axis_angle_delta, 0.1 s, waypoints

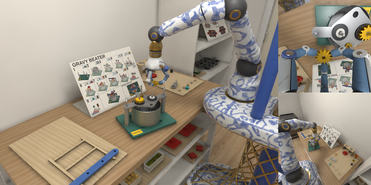R 396 317 1049, 1 0 -100, 74 67 0, 38, tips 0 -29 133, 23 13 131, -22 12 132. Base. Camera -200 1094 1526, 59 -65 -47, -74 -67 0

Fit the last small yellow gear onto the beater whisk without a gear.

position: -1.3 3.9 0.6; rotation: 0.26 0.01 -0.97 1.4; gripper: 2.3; thumb: 0.0 0.5 -0.3; index: -1.0 -0.5 -0.5; middle: 0.9 -0.4 -0.4
base: 0.0 0.0 0.0
